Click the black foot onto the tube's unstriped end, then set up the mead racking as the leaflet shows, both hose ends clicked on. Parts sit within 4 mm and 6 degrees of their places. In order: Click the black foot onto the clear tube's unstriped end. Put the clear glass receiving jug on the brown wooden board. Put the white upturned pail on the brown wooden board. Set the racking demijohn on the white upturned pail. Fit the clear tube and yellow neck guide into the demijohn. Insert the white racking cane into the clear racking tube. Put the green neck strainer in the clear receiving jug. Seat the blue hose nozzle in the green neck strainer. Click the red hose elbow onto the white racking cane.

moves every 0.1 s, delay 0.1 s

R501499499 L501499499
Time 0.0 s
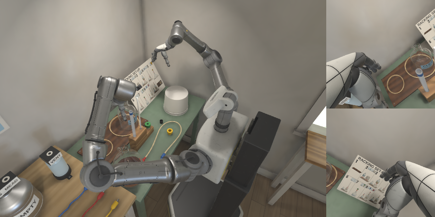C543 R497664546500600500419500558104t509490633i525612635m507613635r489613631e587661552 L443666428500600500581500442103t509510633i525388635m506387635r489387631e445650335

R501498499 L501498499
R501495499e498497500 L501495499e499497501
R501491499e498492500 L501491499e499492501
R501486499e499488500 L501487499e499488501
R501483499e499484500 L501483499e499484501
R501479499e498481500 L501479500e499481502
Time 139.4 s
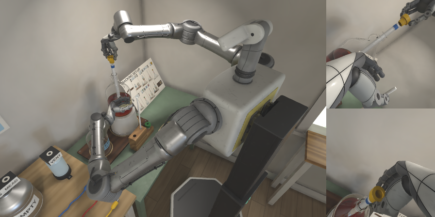C543 R429628500498600498417500556034t514524634i525574635m506574636r489568632e538596506 L453679462589500545545500411041t514478634i525421635m506421635r489421632e449670335

Rt500518496
Rt500518496
Rt500518496
R503500500t500518496
R502503499t500518496
R502505499t500518496
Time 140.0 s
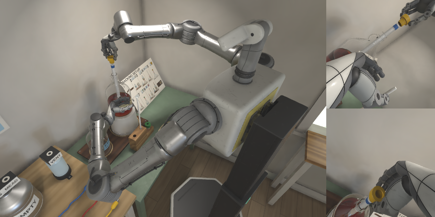C543 R429628500498600498417500556034t514524634i525574635m506574636r489568632e538596506 L453679462589500545545500411041t514478634i525421635m506421635r489421632e449670335

R502506499t500518496
R502505500t500518496
R502505500t500518496
Rt500518496
Rt500518496
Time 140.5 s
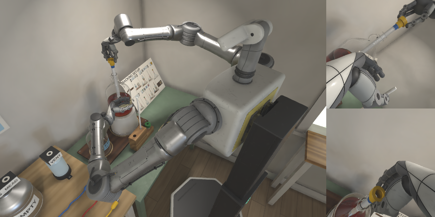C543 R429632500498600498417500556034t514524634i525574635m506574636r489568632e538599506 L453679462589500545545500411041t514478634i525421635m506421635r489421632e449670335

Rt500518496
Rt500518496
R503500500t500518497
R502506500t499518497
R502514500t499518496
R502521500t500518496e500511501
R502525501t500518496
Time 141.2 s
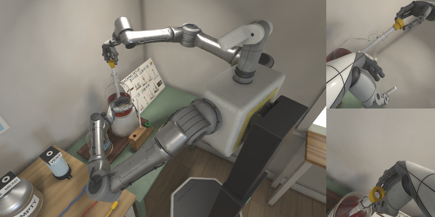C543 R429636500498600498417500556034t514523634i525574635m506573636r489568632e538601507 L453679462589500545545500411041t514478634i525421635m506421635r489421632e449670335

R502523500t499518496
R502518499t499518496
R502512500t499518496
R502509500t499518496
R502507500t499518496
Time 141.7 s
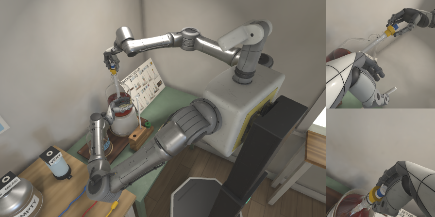C543 R429646500498600498417500556034t514524634i525574635m506573636r489568632e539607508 L453679462589500545545500411041t514478634i525421635m506421635r489421632e449670335

R502506500t499518496
R502504500t499518496
Rt499518496m501494498
Rt499518496
Rt499518496
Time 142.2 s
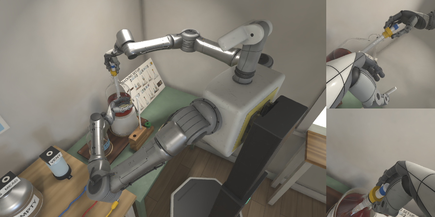C543 R429649500498600498417500556034t514524634i525574635m507573636r489568632e539609508 L453679462589500545545500411041t514478634i525421635m506421635r489421632e449670335

Rt499518496
R502501500t499518496
R502505500t499518496
R502508499t499518496
R502508499t499518496
R502505499t499518496
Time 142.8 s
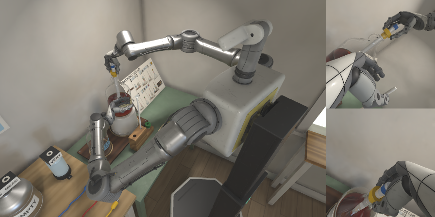C543 R429651500498600498417500556034t514523634i525574635m507573636r489568632e539610508 L453679462589500545545500411041t514478634i525421635m506421635r489421632e449670335

Rt499518496
Rt499518496
R502501500t499518496
Rt500516496i499489497m499494498
Rt500507499i499495499m500497499
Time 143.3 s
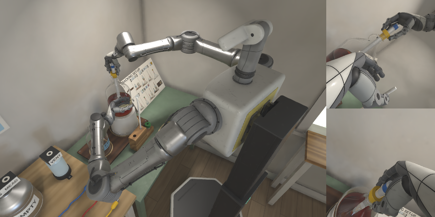C543 R429652500498600498417500556034t514524634i525574635m507574636r489568632e539611508 L453679462589500545545500411041t514478634i525421635m506421635r489421632e449670335

Rt500499500i500501500m501500500
Rm500501500r500501500
Ri500501500m500501500
Rt500499500i500501500m500501500r500502500
Rt500498500i500502500m500502500r500503500
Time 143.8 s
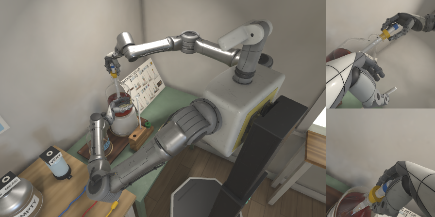C543 R429653500498600498417500556037t514522634i525576636m507575636r489569632e539611509 L453680462589500545545500411041t514478634i525421635m506421635r489421632e449670335

Rt499495500i500506500m500506500r500507500
Ri500507500m500508500r500511500
Rt500498500m499506500r500512500
hold
hold
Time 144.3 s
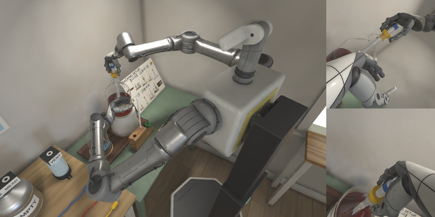C543 R429653500498600498417500556049t513517634i525583636m507583636r489580632e539611509 L453679462589500545545500411041t514478634i525421635m506421635r489421632e449670335

Rt500501500
hold
hold
L512499505500501501500t500499500m500501500r500501500
L522499509t501496500i500504500m500504500r500505500
L527498511t501495500m500505500r500506500
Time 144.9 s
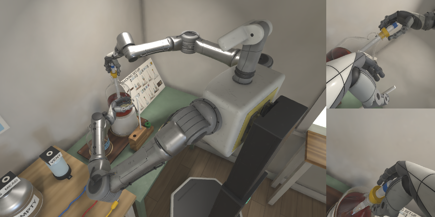C543 R429653500498600498417500556049t513518634i525583636m506583636r489584632e539611509 L456680463590500544544500410040t514477634i525421635m506421635r489421632e449670335

L525498511i500504500m500505500r500506500
L516499507t500497500i500504500m500505500r500506500
L506499502t500497501i500504501m500505500r500506500
Li500504500m500505500r500506500
Lt501496500i500505500m500505500r500506500
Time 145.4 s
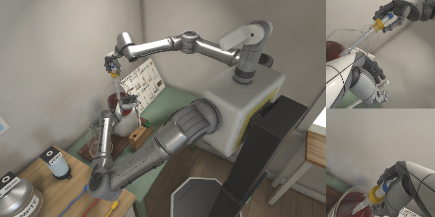C543 R429653500498600498417500556049t513518634i525583636m506583636r489584632e539611509 L463679467590500544544500410026t515472634i525428636m506430636r489431632e449671337

Lt501494500i500507500m500505500r500506500
Lm500505500r500506500
L502499500t501495500i499506500m500505500r500506500
Lt501495500i499507500m500505500r500506500
Lt501495500i500506500m500506500r500505500
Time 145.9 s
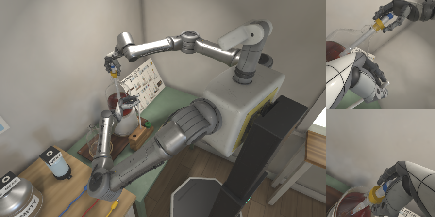C543 R429653500498600498417500556049t513518634i525583636m506583636r489584632e539611509 L463679467590500544544500410011t516465634i525437636m506437636r489441632e448671337

Lt500499500i500507500m500506500r500501499
Lt500498499i500504499m500503499r500503499
Lt501490497i499505498m500501499
Lt502482495i499506497m500501498r500502499
Lt502478493i498508496m500503498r500504498
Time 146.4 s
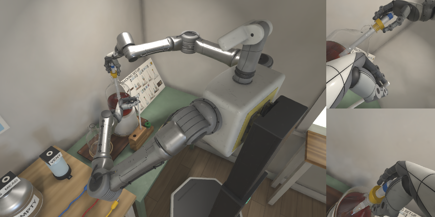C543 R429653500498600498417500556049t513518634i525583636m506583636r489584632e539611509 L463679467590500544544500410005t516464635i525443636m506442635r489442632e449671337

Lt502480493i498509496m500504498
Lt502480493i498511496m500506498
Lr500496500
hold
Lr501496500
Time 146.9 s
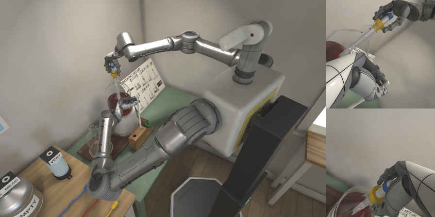C543 R429653500498600498417500556049t513518634i525583636m506583636r489584632e539611509 L463679467590500544544500410002t517461634i525443636m506442635r489440632e449671337

Lr501496500
Lt504482494r500496500
Li497511495r500496500
Lr500496500
Lr500496500
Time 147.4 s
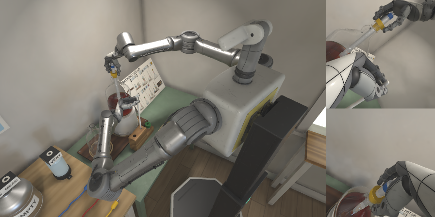C543 R429653500498600498417500556049t513518634i525583636m506583636r489584632e539611509 L463679467590500544544500410002t517461634i525443636m507442636r489434632e449671337

hold
hold
hold
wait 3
R502487500 L502485500e493490502
R502474500 L502470500e487480500
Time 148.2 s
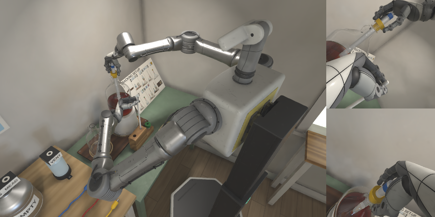C543 R429652500498600498417500556049t513518634i525583636m506583636r489584632e539611509 L463679467590500544544500410001t517460634i525443635m507442636r489430632e449671337

R503462500 L501458500e483472499
R506458501 L502451499
R515458509e508476505 L502447499500501500500
R526464518e517480515 L502447500
R536472527e526487523 L501446502
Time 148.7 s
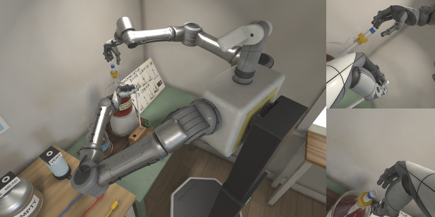C543 R432633502498600498417499556049t513518634i525584636m506584636r489584632e541601509 L463655466590500544544500410001t517460634i525443635m507442636r489430632e440655335

R540478529e530493525 L500445504
R535484524e526495520 L496444508501502499500e491484513
R525489517e518496513 L491444512502504499500e491491521
R513495508 L488446513502505498500e490489526
L487446514502504498500e489483528
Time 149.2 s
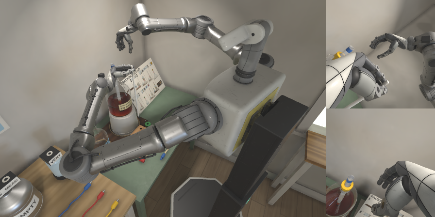C543 R448624514497600498417499556049t513518634i525584636m506584636r489584632e555596521 L460626471592499540540501408001t517460634i525443635m507442636r489430632e434640339

R502499500 L486447515501503498500
L486447515499502499500
L485446515497500499500
R503499500 L483447514496498499500
L481448513495497499500e495462521
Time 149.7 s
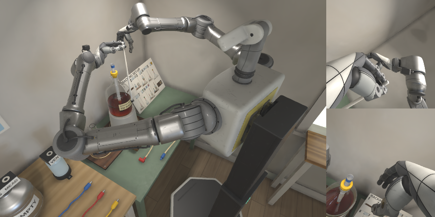C543 R448624515498600498417500556049t513518634i525584636m506584636r489584632e556595522 L451598478593497536536498407001t517460634i525443635m507442636r489430632e428628352

Re496501498 L480449514494497499500
Re498503498 L480448515495497499500e497464525
L481450516496497500500r500495500e500468527
L482446516498497501500r500496500
L485448517500497501500r500496499
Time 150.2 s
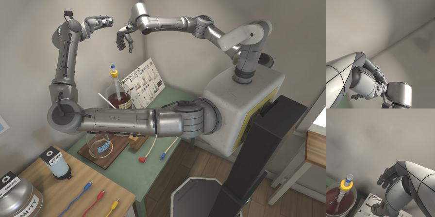C543 R448624515498600498417500556049t513518634i525584636m506584636r489584632e556595522 L440572486592499540540489409000t518454633i524445634m506446634r489428632e427609363

L485448518502497502500r500496500
L485449519504498502500r500495500
L486450519505498502500r500494500
L487455519506498503500r499495500
L492478514r499495500
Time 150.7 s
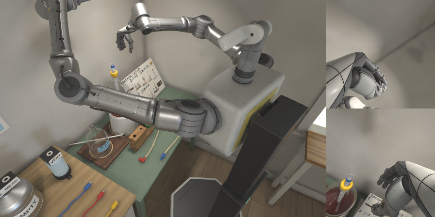C543 R448624515498600498417500556049t513518634i525584636m506584636r489584632e556595522 L430545496590500543543495410000t518454633i524445634m506446634r489420631e430595383

L497503507503499501500e502501511
L499510502r500498500
hold
hold
hold
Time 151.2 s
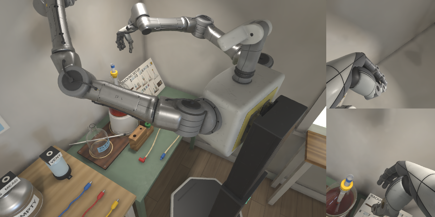C543 R448624514498600498417500556049t513518634i525584636m506584636r489584632e556595522 L428544499590500544544499410000t518454633i524445634m506446634r488416631e431592388

hold
hold
L503499500
L503499499
hold
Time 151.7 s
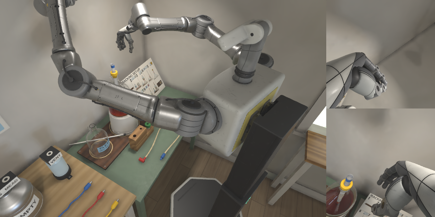C543 R448624515498600498417500556049t513518634i525584636m506584636r489584632e556595522 L428544499590500544544499410000t518454633i524445634m506446634r488416631e431592388

hold
hold
R503499502497500502500t500503500i500498500m500498500r500498500 L499509497499500503500t499505502i501494501m500493502r500516500
R504500503493501505500t501505500i500495500m500494500r500494500 L494520494498500507500t498510501i501490501m500490501r500519500
R505501505490501509500i500495500 L487532490498501511500t498513501i501488501m500488501r500512500
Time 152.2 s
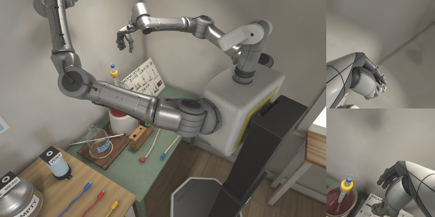C543 R449624515496600495417500556047t513520634i525582636m506582636r489583632e557596522 L427547499590503544544500410000t518456633i525442635m506442635r488425632e431593388

R506501506487502511500t501513498i499493499m500496499 L483541487497501514500t498511500i500489500m500490500r500501499
R507502507485502512500t500501500i500498500m500499500 L482545485497501515500t499506500i500494500
R506503506485502513500t500499500 L483546485496502516500e498510495
R506502506485502513500 L483546485496502516500r500499500e498508496
R507502505485502512500 L483545484497502515500
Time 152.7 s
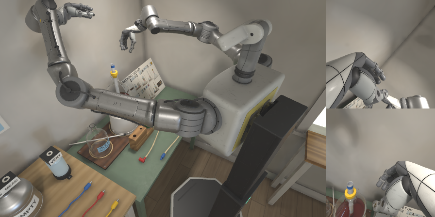C543 R450625517475593472419497559036t514525634i525577636m506578636r489578632e567606529 L417571492587528541541506409022t515468634i525430635m506430635r488430631e429599383

R507503506485502512500 L483546483497502515500
R506504506485502512500 L483546484497502515500
R506504506485502512500 L483546484497502515500
R506503505485502513500 L484546484496502515500
R506503506485502513500 L485546483496502514500e500511492
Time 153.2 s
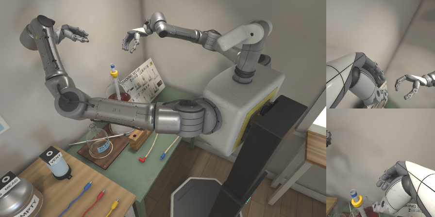C543 R451626519456574450423496563037t514524634i525577636m506578636r489578632e577621533 L406597483577552537536512407022t515469634i525430635m506430635r488430631e427607377

R506504505485501513500 L485545482497502514500
R506504505485502512500 L484545482497502514500
R505504505485502512500e512528497 L484545483497503514500
R505505505485502512500 L482546484497503514500
R505505505485502513500 L481546485497502514500
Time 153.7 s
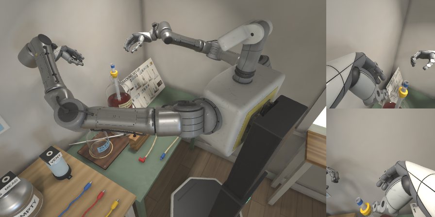C543 R453627522440547435426497567037t514524634i525577636m506578636r489578632e585637533 L396623474563572530529515405022t515469634i525430635m506430635r488430631e427614371

R505504504485502513500 L481545485497502514500
R504505503485502512500 L480544485497502515500e500510501
R504505503486502512500 L479544486496502515500
R504504503486502512500 L478544487496502515500
R504504503488502510500 L478545488497503515500
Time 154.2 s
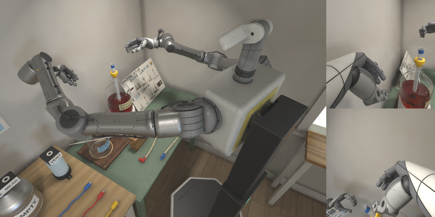C543 R454629524431514430429499570037t514524634i525577636m506578636r489578632e589653529 L383648466543587524521516403022t515469634i525430635m506430635r488430631e427621368

R503503502491501508500 L477544488497503515500
L477543488497502515500
R502500499498500502500 L477542489497502515500
L481534491497501512500
L487524494498501509500
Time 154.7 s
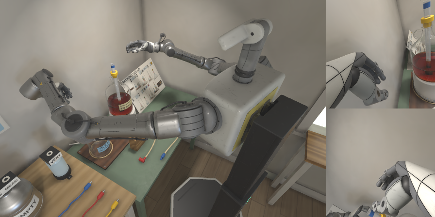C543 R454629525429500430430500571037t514524634i525577636m506578636r489578632e590662525 L369672459520596517512515402022t515469634i525430635m506430635r488430631e428629370

L495512496
hold
L502498499
hold
L502498500500500501500
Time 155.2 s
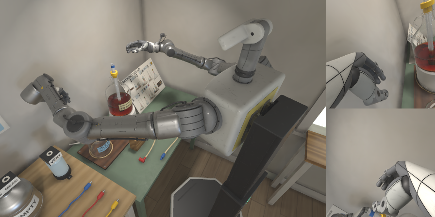C543 R454629525429500430430500571037t514524634i525577636m506578636r489578632e590662524 L366677458515598516511514402022t515469634i525430635m506430635r488430631e428631372

hold
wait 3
R502498499
L502497499
hold
hold
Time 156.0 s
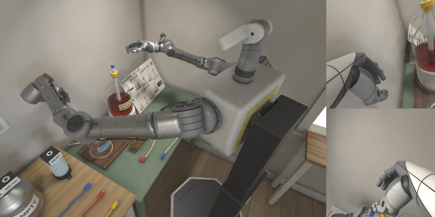C543 R454629525429500430430500571037t514524634i525577636m506578636r489578632e590662524 L365677458514598516511514402022t515469634i525430635m506430635r488430631e428631372

hold
R502500499 L502500500
R502503499e498502501 L502503500e500500507
R502507499e498507501 L502507500e499505506
R502512499e498512501 L502511499e500512506
R502516499e498515501 L502515500e500517507
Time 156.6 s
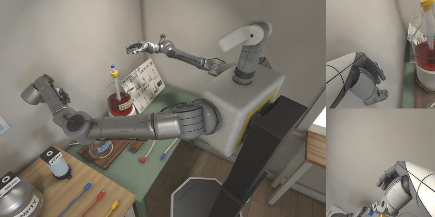C543 R454631524429500430430500571037t514524634i525577636m506578636r489578632e590664525 L365679458514598516511514402022t515469634i525430635m506430635r488430631e428632372

R502520499e498518501 L502519500e501521507
R502523500e498521500 L503523500e501524508
R502525500e498521499 L503525499e501524508
R502522499e498519500 L502521499e501521507
R502520499e498518501 L502519499e501520507
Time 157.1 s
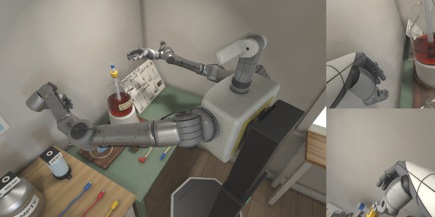C543 R454643525429500430430500571037t514524634i525577636m506578636r489578632e590675524 L365690458514598516510514402022t515469634i525430635m506430635r488430631e428643372

R502518499e498518501 L503518500e500520507
R502519500e498518501 L503519500e501521507
R502518500e498518501 L502518500e500520507
R502520499e498519501 L502519499e500521507
R501521499e498520501 L502520499e501522507
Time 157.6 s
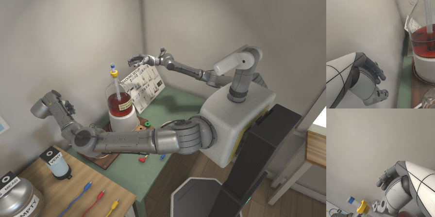C543 R454654525429500430430500571037t514524634i525577636m506578636r489578632e590685524 L365701458514598516510514402022t515469634i525430635m506430635r488430631e428654372

R501522499e498520500 L502521499e501523507
R502520499e498519500 L502520500e501521507
R502519500e498518501 L503518500e501520507
R502518500e498518501 L503517500e500519507
R502518499e498518501 L502518499e500520507
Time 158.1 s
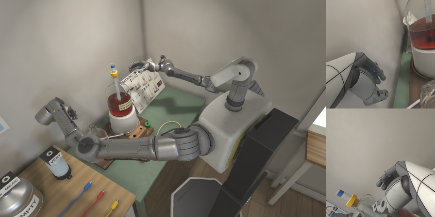C543 R454665524429500430430500571037t514524634i525577636m506578636r489578632e590697524 L365713458514598516510514402022t515469634i525430635m506430635r488430631e428665372

R502519499e498519501 L502519499e501521507
R502519499e498518501 L502519500e501521507
R501520500e498519501 L502519500e501520507
R501520500e498519501 L502519500e500521506
R502520499e498520501 L502519499e500522506
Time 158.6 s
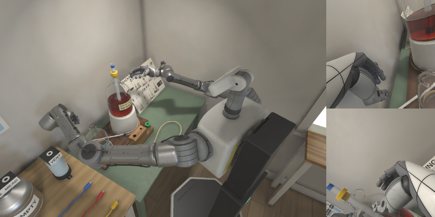C543 R454676524429500430430500571037t514524634i525577636m506578636r489578632e590707524 L365724458514598516510514402022t515469634i525430635m506430635r488430631e428676372

R502520499e498520500 L502520499e501522506
R502519499e498519500 L502519499e501520506
R502519499e498518501 L502519500e501520507
R502519500e498518501 L502518500e500520507
R501519500e498518501 L502518500e500521506
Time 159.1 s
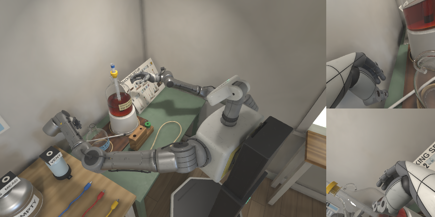C543 R454687524429500430430500571037t514524634i525577636m506578636r489578632e590719524 L365735458514598516511514402022t515469634i525430635m506430635r488430631e428687372

R501519499e498519501 L502518500e500521506
R502517499e498519501 L502516500e500520505
R502512500e497516501 L502512500e500517505
R502508500e497510501 L502508499e500512505
R501504499
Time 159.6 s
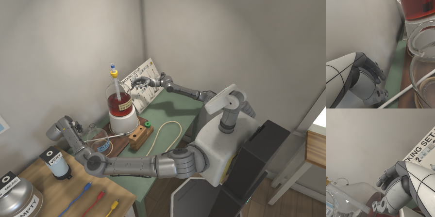C543 R454697525429500430430500571037t514524634i525577636m506578636r489578632e590729525 L365744458514598516511514402022t515469634i525430635m506430635r488430631e428697372

L502500499
hold
hold
L502501500
L500507501
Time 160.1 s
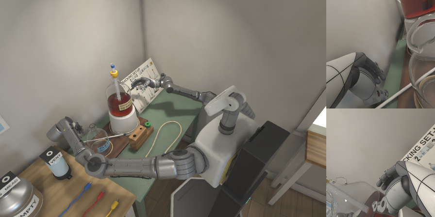C543 R454698524429500430430500571037t514524634i525577636m506578636r489578632e590730525 L365745458514598516511514402022t515469634i525430635m506430635r488430631e428699372

L498515502
L498521503
L498524503
L498524502
L500522501
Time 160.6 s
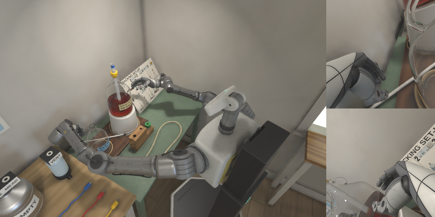C543 R454698524429500430430500571037t514524634i525577636m506578636r489578632e590730525 L364754459514598516511514402022t515469634i525430635m506430635r488430631e429702378

L502520500
L502518499
L502514500
L503509500
L504504500
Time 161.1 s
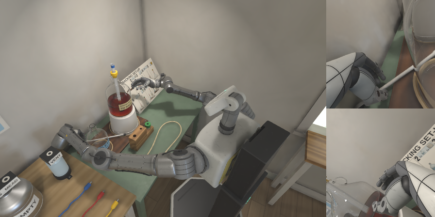C543 R454698524429500430430500571037t514524634i525577636m506578636r489578632e590730524 L363765459514598516510515402022t515469634i525430635m506430635r488430631e431705386

hold
hold
L503498499
hold
L503498499500499500500t500497500i500503500m500503500r500503500
L503497498t501496500i500505500m500505500r500504500
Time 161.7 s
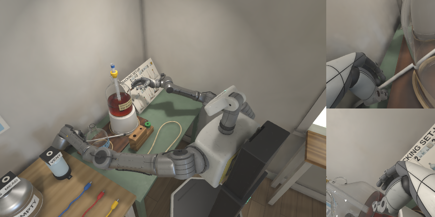C543 R454698524429500430430500571037t514524634i525577636m506578636r489578632e590730524 L363767460514598516511514402022t515469634i525430635m506430635r488430631e432706386

Lr500504500
Lt500497500i500505500m500505500r500504500
Lt500497500i500505500m500505500r500504500
Li500505500m500505500r500504500
Lt500497501i500505500m500505500r500504500
